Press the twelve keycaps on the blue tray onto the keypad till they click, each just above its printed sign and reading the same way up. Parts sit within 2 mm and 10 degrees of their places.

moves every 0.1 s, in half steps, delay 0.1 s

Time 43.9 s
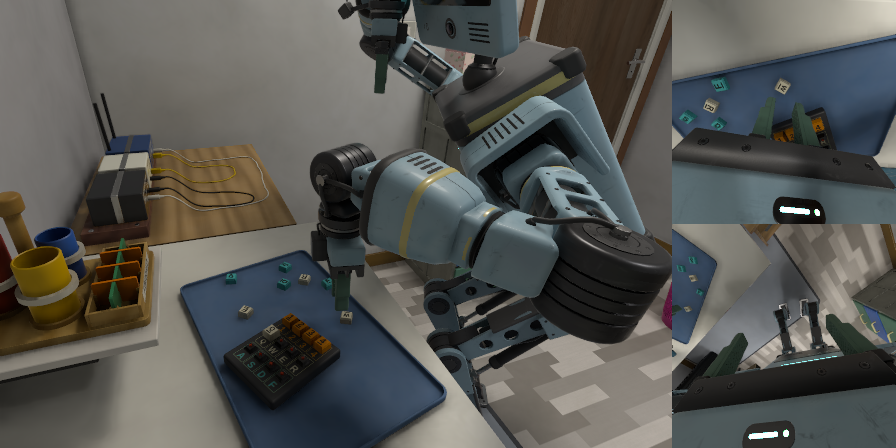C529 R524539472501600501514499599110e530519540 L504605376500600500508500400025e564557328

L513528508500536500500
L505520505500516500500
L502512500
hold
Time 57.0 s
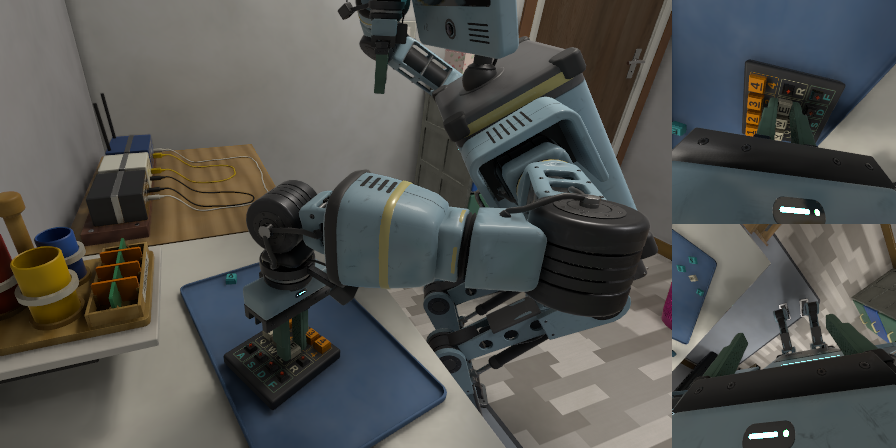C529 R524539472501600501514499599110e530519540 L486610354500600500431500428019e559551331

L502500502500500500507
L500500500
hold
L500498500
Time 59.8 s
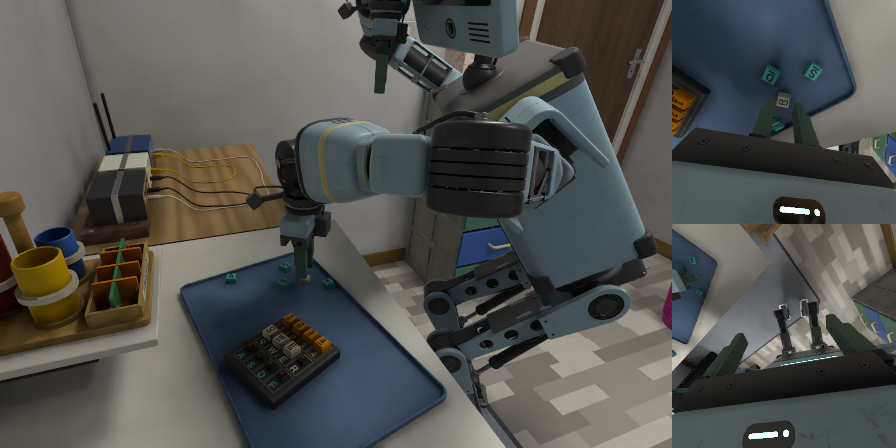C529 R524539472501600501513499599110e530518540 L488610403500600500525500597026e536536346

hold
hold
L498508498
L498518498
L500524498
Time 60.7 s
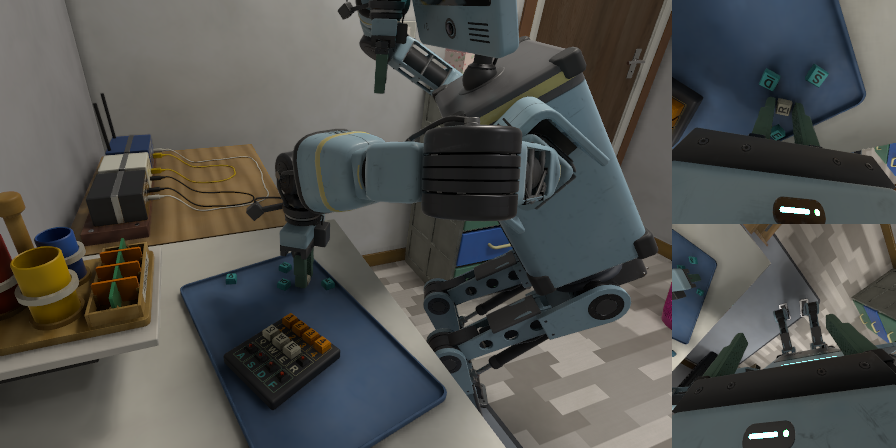C529 R524539472501600501514499599110e530519540 L487615403500600500525500597026e535537347

hold
hold
L500498500
L500484500
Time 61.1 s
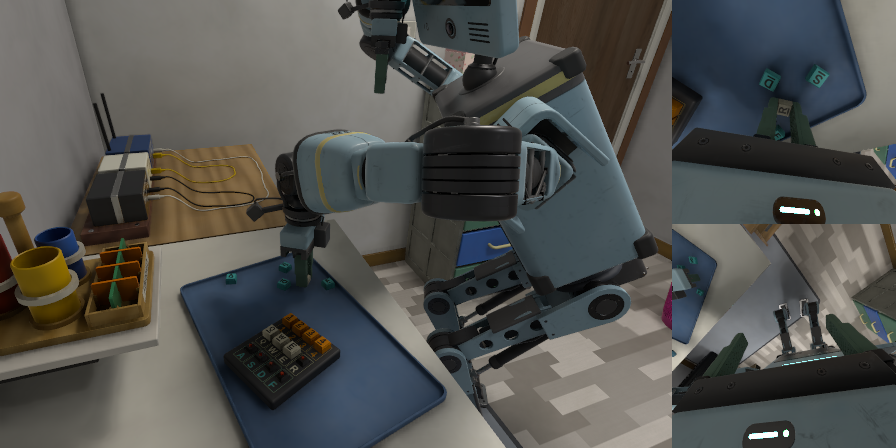C529 R524539472501600501514499599110e530519540 L487615403500600500524500597019e535537347

L500468498500498500500
L501460492500490500500
L502462484500476500500
L502466466500452500500
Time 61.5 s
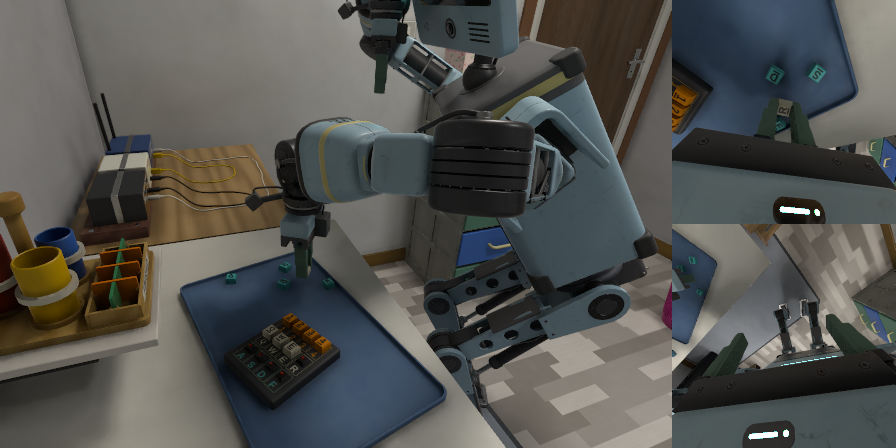C529 R524539472501600501514499599110e530519540 L487609402500600500519500598019e537536346

L504472450500428500500e536510472
L503484438500414500500e540520467
L504494434500406500500
L504500434500404502500
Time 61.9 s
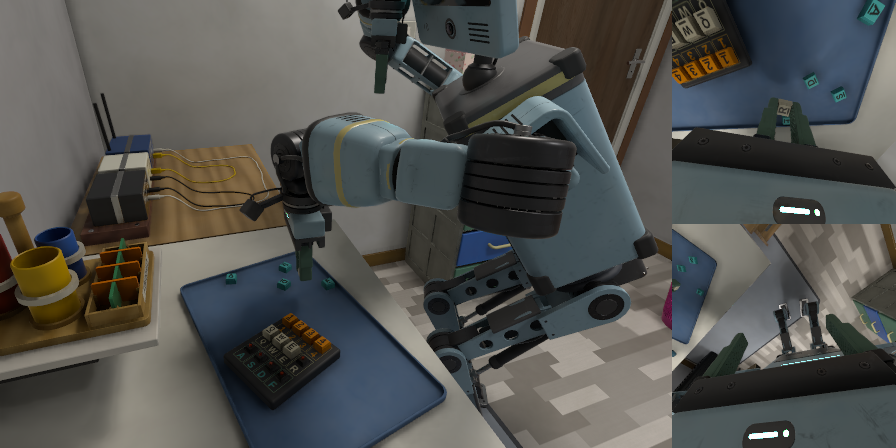C529 R524539472501600501514499599110e530519540 L488604390500600500465500594019e544538340

L506500432498402502500
L506500432498404500500
L504500432500404500500
L504502434500404502500
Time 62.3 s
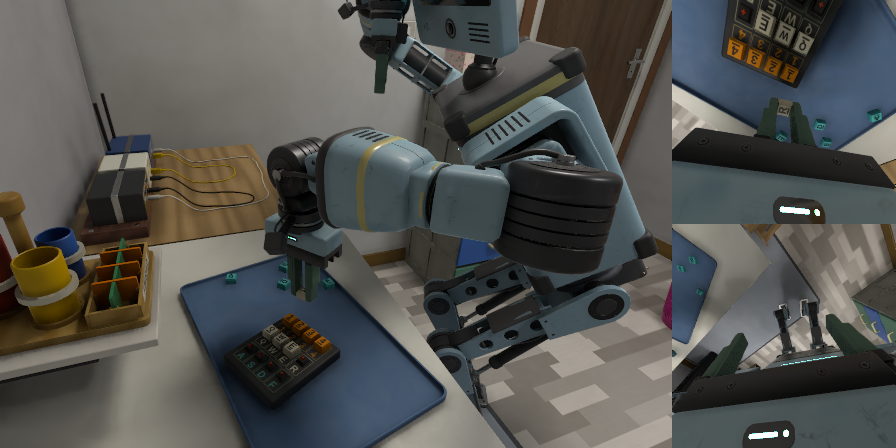C529 R524539472501600501514499599110e530519540 L489604376500600500412500547019e552543335

L504500434498402502500
L506500434498402500500
L506500434500404500500
L503500438500410502500
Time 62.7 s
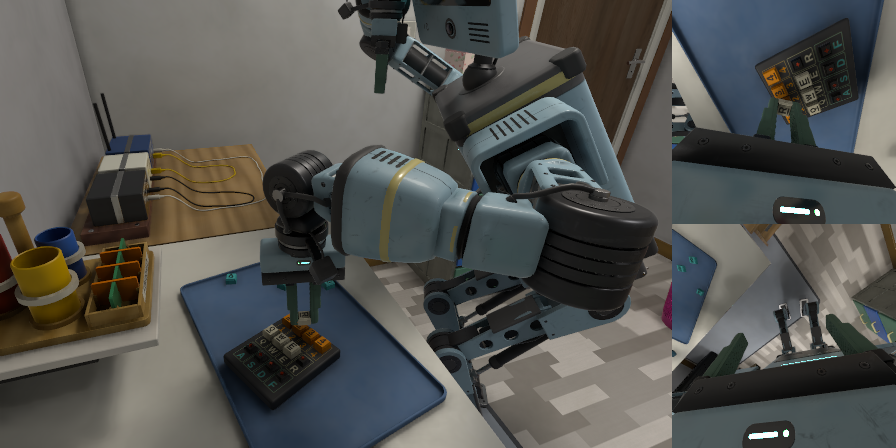C529 R524539472501600501514499599110e530519540 L490604362500600500403500476019e559549331

L505502444498420500500
L503508460498442500500
L501514474500462500500
L501512488500482500500
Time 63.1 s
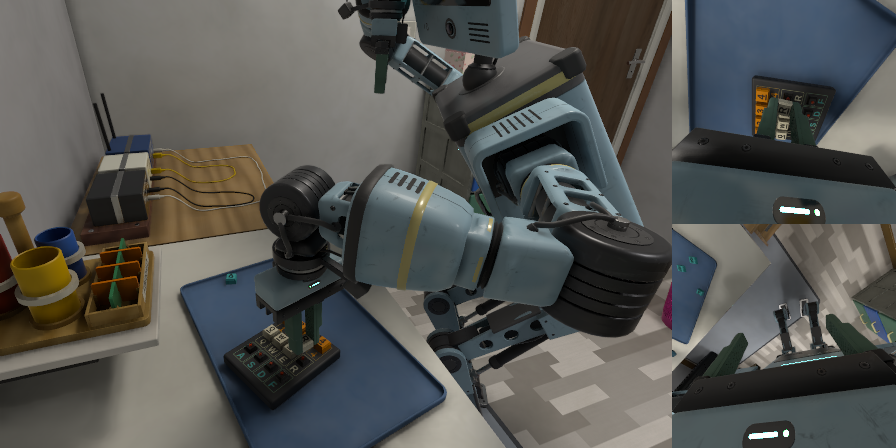C529 R524539472501600501514499599110e530519540 L490605351500600500427500431019e564555329

L500508498
hold
hold
L500500500
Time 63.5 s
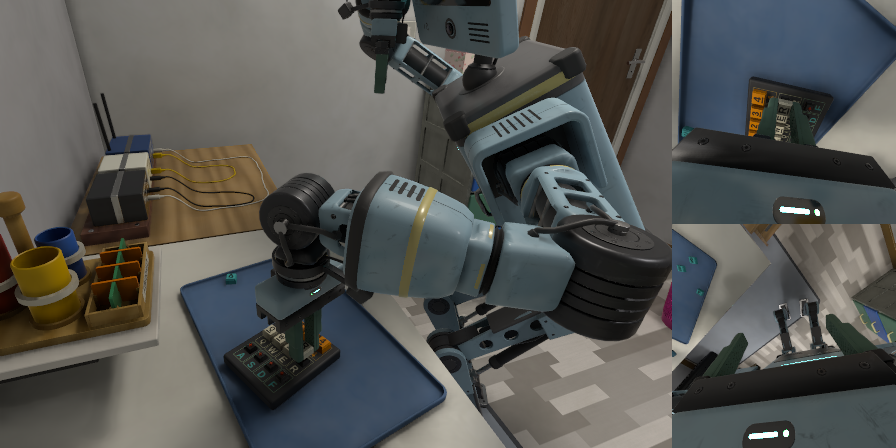C529 R524539472501600501514499599110e530519540 L491606350500600500431500428019e564556328

hold
L500502500
L498506500
L496512500
L498514500
L500516500
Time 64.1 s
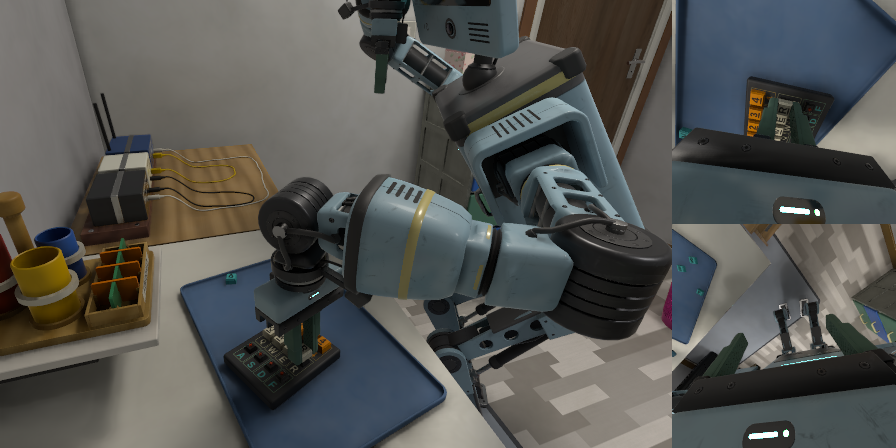C529 R524539472501600501514499599110e530519540 L490608350500600500431500428019e564556329

L500516500
L500514498
L500514500
L500518500
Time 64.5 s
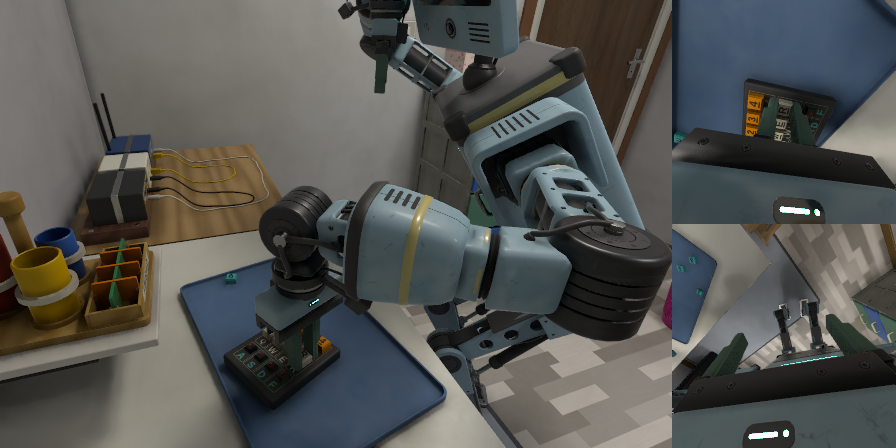C529 R524539472501600501513499599110e530519540 L490610350500600500431500428019e564556329

L500522500
L500526500
hold
hold
hold
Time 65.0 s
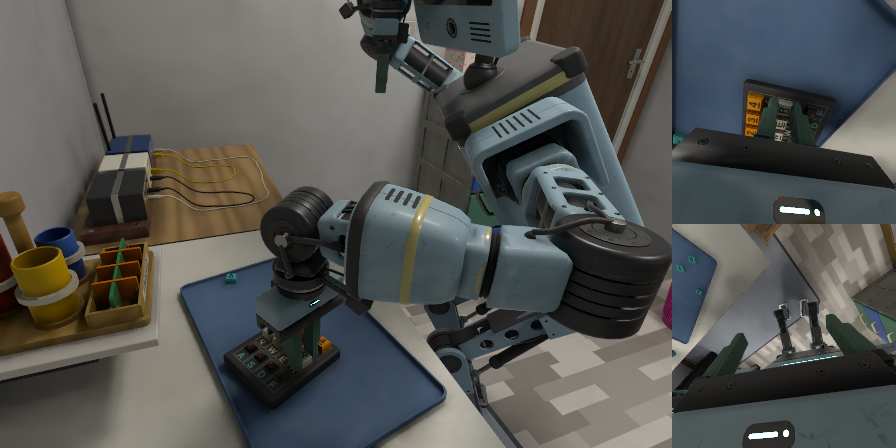C529 R525539472500600500513499599110e530519540 L490611350500600500431500428019e564556329

L502514500
L502504500
L502500500
L502500502500500500510
L500500502500500500507
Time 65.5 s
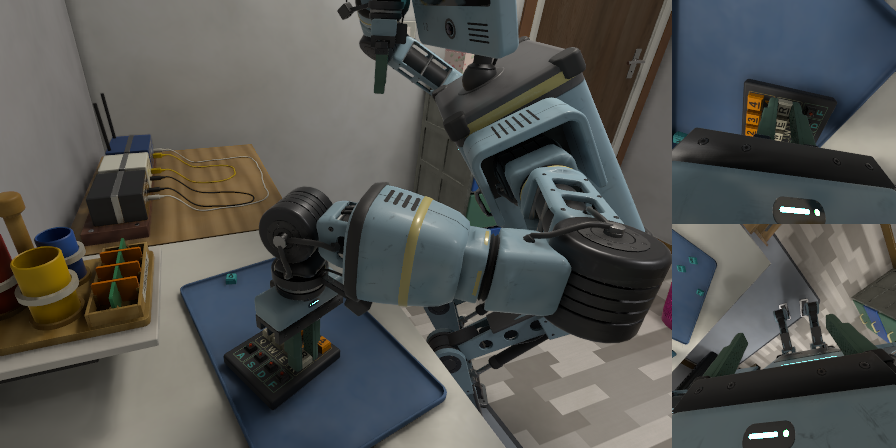C529 R524539472501600501514499599110e530519540 L490611350500600500431500428019e564557328

L500500500
hold
L500498500
L500482500
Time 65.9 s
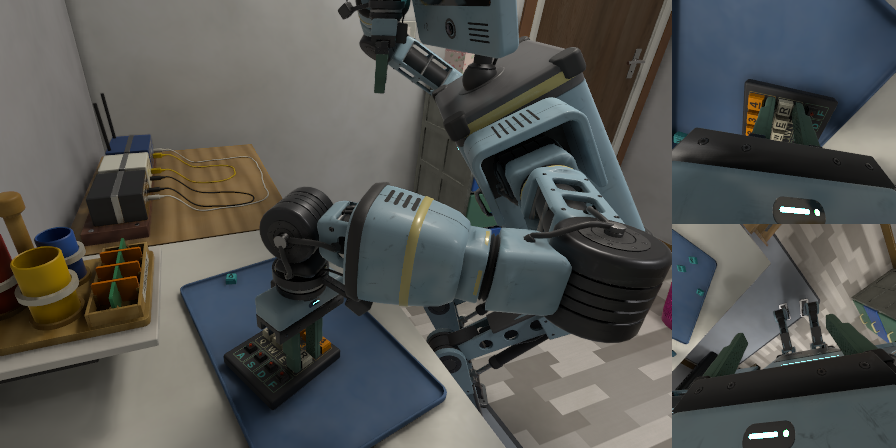C529 R524539472501600501514499599110e530519540 L490611350500600500431500428026e564556328

L500466502500502500500
L493466509500512500500
L485476520500526500500e481478506
L471488539500548500500e466464514
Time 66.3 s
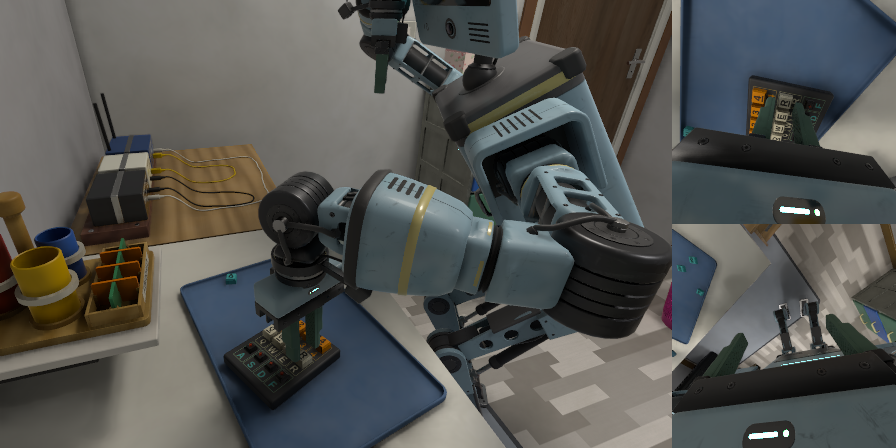C529 R524539472501600501514499599110e530519540 L490605351500600500428500430026e563554329

L459496556500570500500e449448524
L449498568500586500500e435442535
L445500576500594500500e430446542
L444502578500596500500e428456548
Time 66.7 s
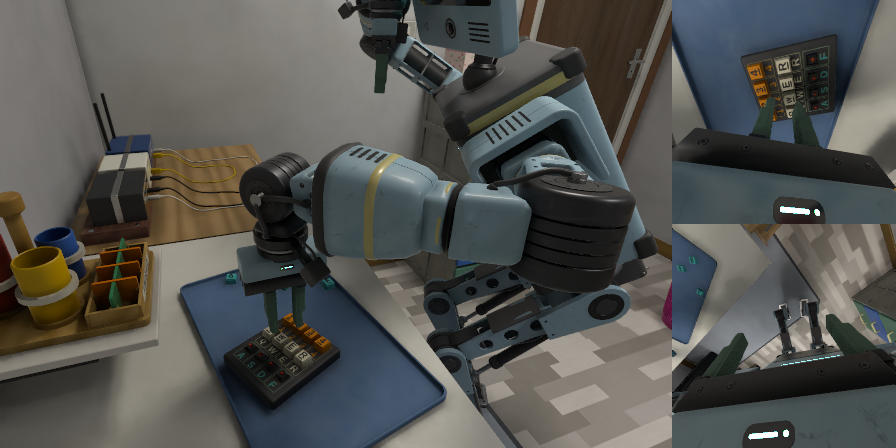C529 R524539472501600501514499599110e530518540 L482604362500600500404500472026e553544334

L444500578502596500500e429464552
L444500578502598498500e431474554
L442498578500598500500e431484558
L444500578500596500500
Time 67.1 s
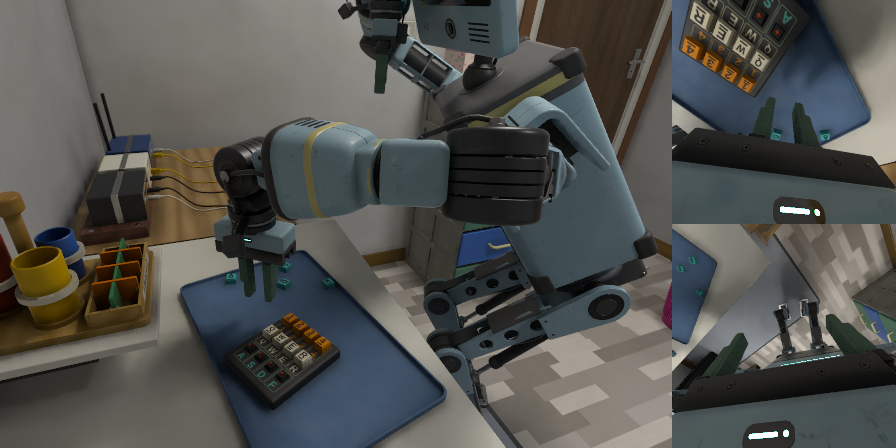C529 R524539472501600501514499599110e530518540 L471604377500600500406500533026e538536345

L447502576500596500500
L449508570502590500500
L454518563502580498500
L466526546500560500500
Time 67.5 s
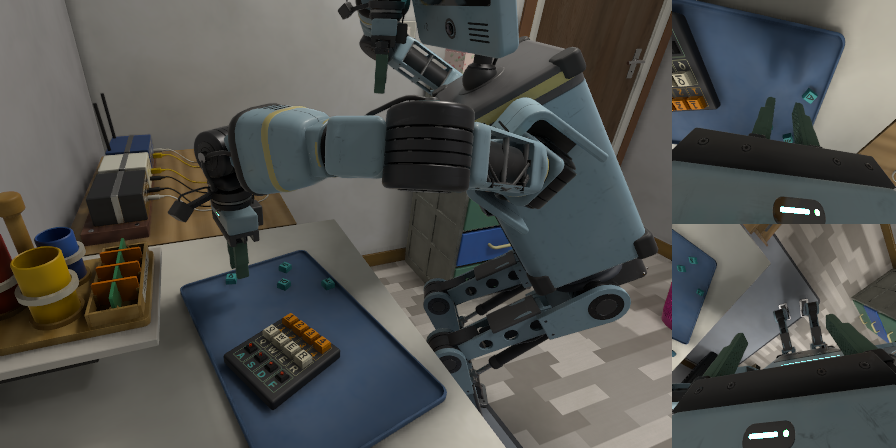C529 R524539472501600501514499599110e530518540 L458604395500600500458500591026e524535358

L478526530500536500500
L490518513500516500500
L498510504500506500500
L500504498
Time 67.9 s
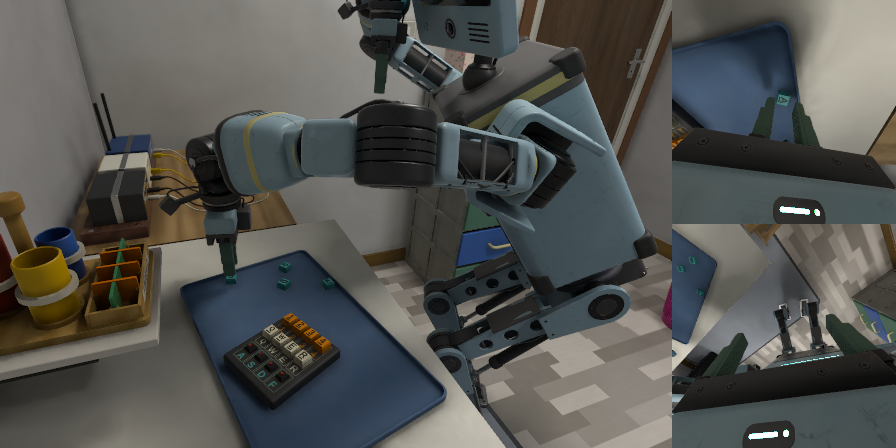C529 R524539472501600501514499599110e530519540 L453609403501600500487500599026e518538365

hold
hold
hold
L499504494
L499506490500498502500
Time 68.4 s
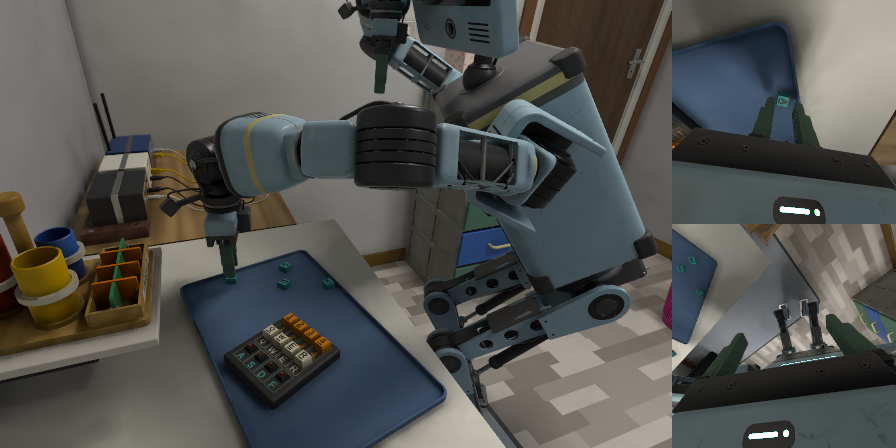C529 R524539472501600501513499599110e530519540 L453610402500600500488500599026e518538365

L499512492
L500514498
L500514502
L500508500
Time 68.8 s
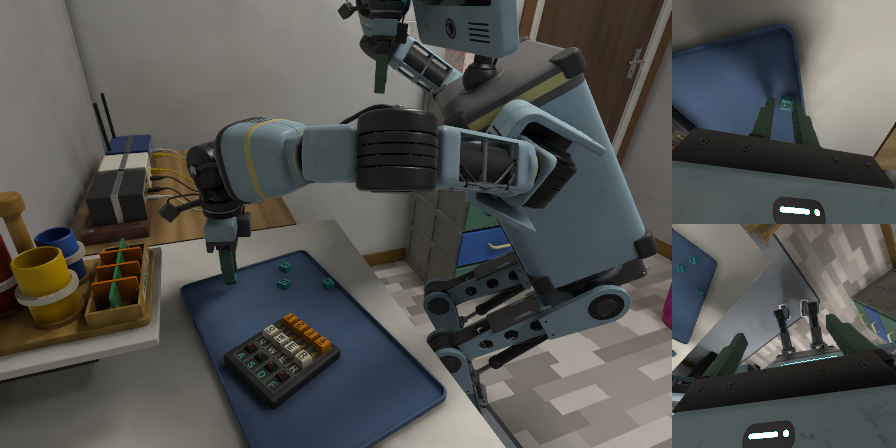C529 R524539472501600501514499599110e530519540 L453612401500600500487500599026e518539364

L501504492
L502502486
L501500488
L501500494
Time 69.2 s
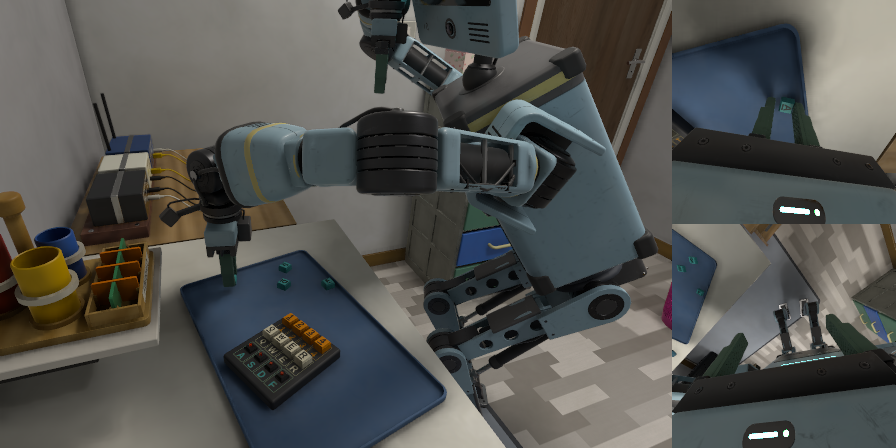C529 R524539472501600501514499599110e530519540 L453614400500600500487500599026e518539364

L500506498
L500512500
L500512500
L500506500500500500484
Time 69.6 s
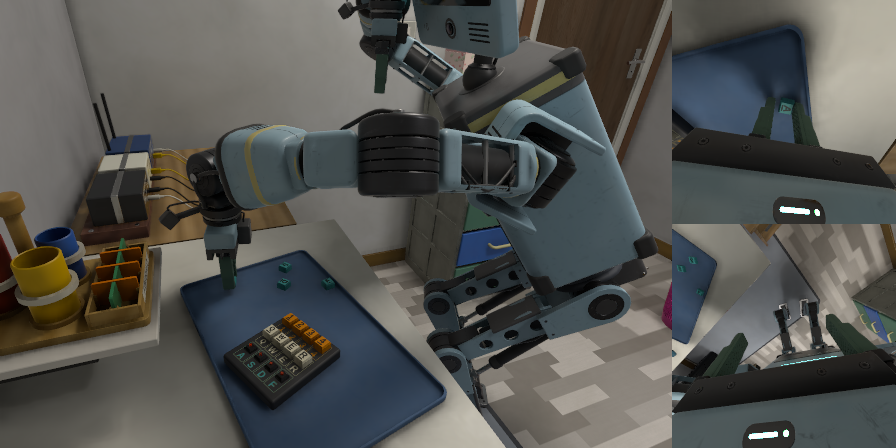C529 R524539472501600501514499599110e530519540 L453615399500600500487500599026e519540363

hold
hold
hold
L500498500
L500484500
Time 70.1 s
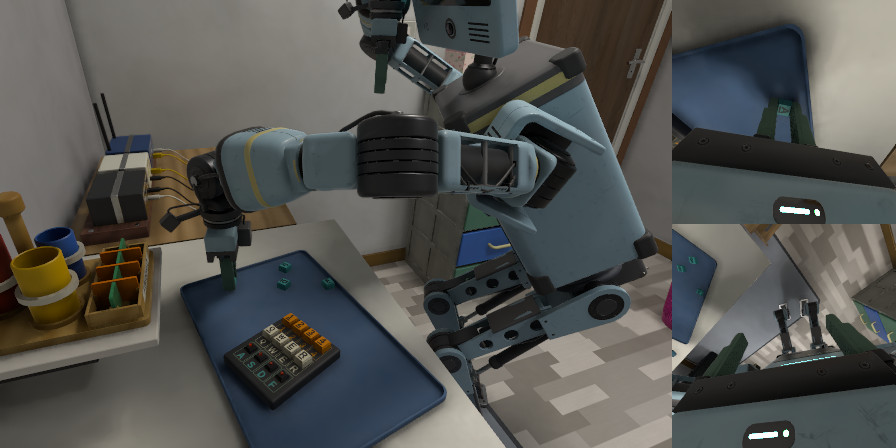C529 R524539472501600501514499599110e530519540 L453615399500600500487500599019e518540363

L500468498
L505460491500506500500
L511460475500514498500
L520464452500528498500
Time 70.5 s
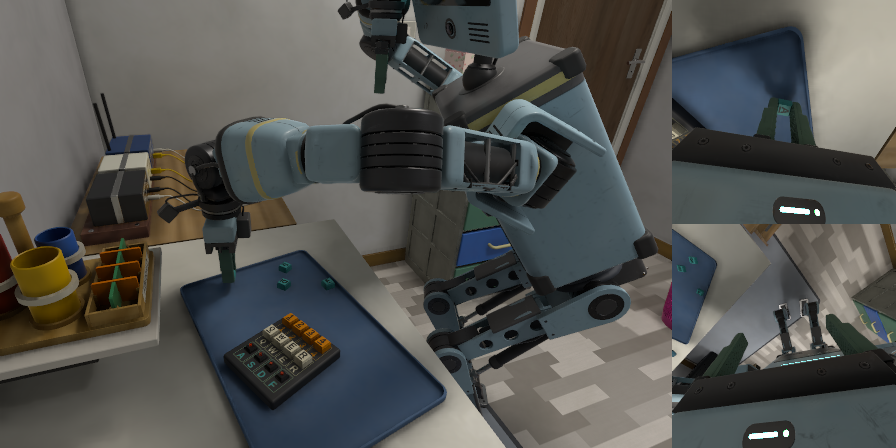C529 R524539472501600501514499599110e530519540 L454610398500600500489500599019e520538362

L528472431500542498500
L536486416500550500500e548516439
L539496408500554500500
L540500406500556498500
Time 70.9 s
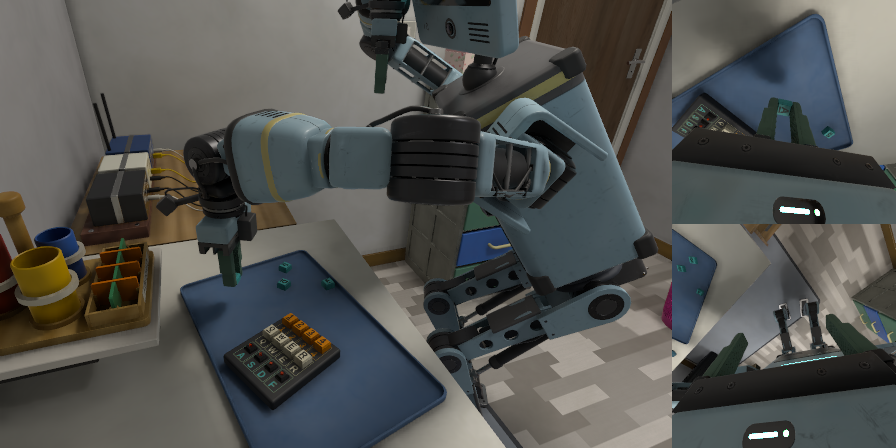C529 R524539472501600501513499599110e530519540 L459604385500600500517500599019e528538352

L539500408500556498500
L537500414500554498500
L534502421500548498500
L523508442498536500500
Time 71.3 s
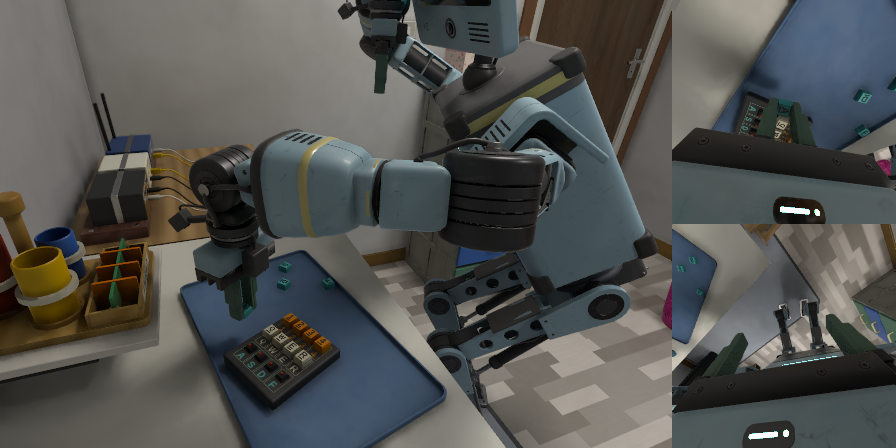C529 R524539472501600501514499599110e530519540 L467604365500600501555499584019e540543341

L514514465498522500500
L506514485
L500510496500502500500
hold
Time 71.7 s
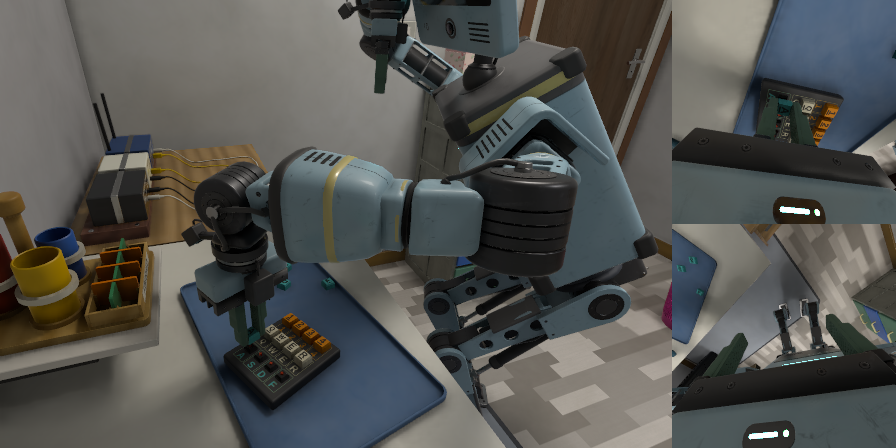C529 R524539472501600501514499599110e530519540 L471606356500600500569500572019e545546337

hold
hold
L500504500
L498508498
L498514498
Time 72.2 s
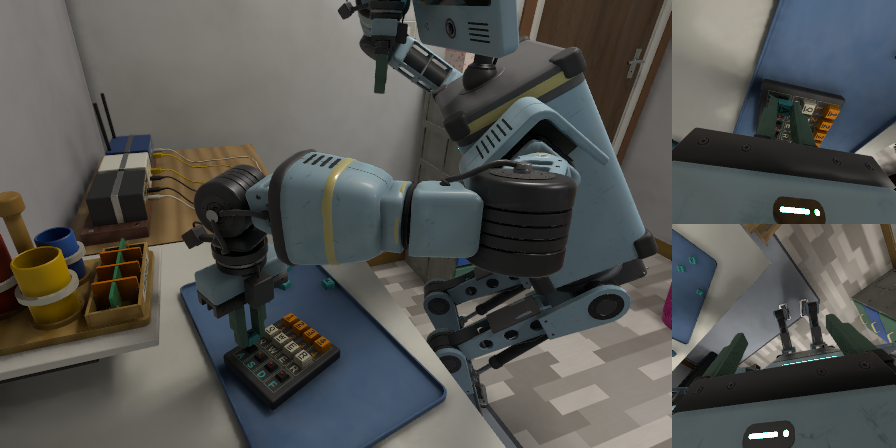C529 R524539472501600501514499599110e530518540 L471607356500600500569500572019e545546337

L500516500
L500516500
L500514500
L500514500
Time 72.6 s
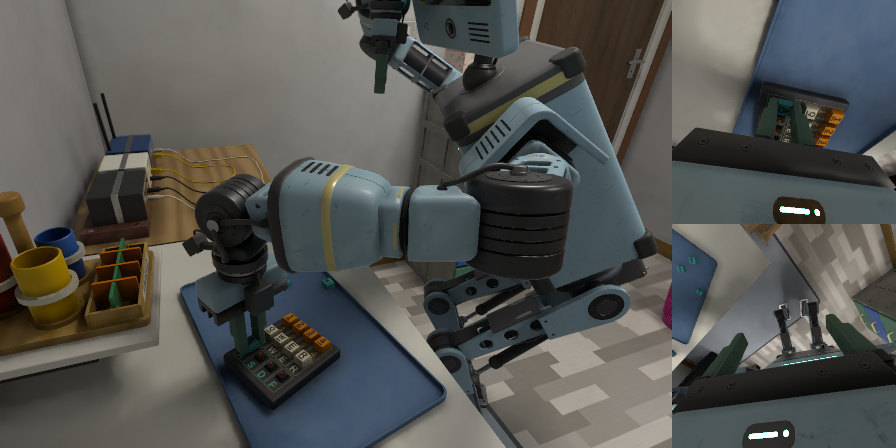C529 R524539472501600501514499599110e530518540 L471610356500600500569500572019e545547337

L500516500
L500520498
L500524498
L502524500
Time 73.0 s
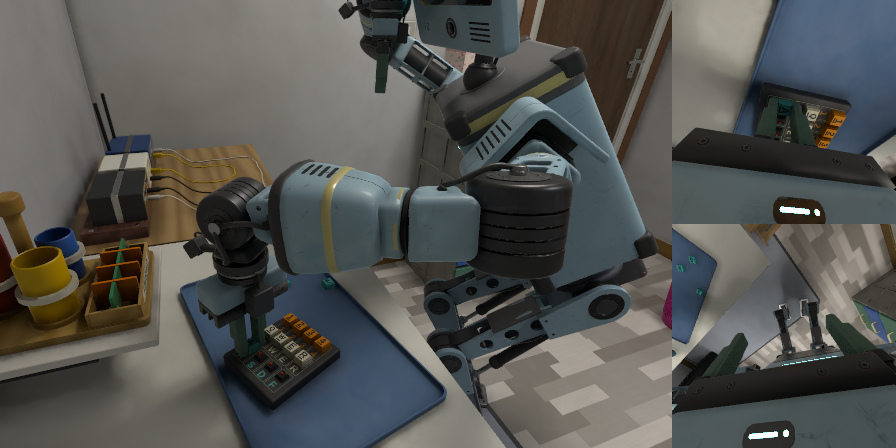C529 R525539472501600501513499599110e530518540 L471611356499600500569501572019e545547337

hold
hold
L502512500
L502502500
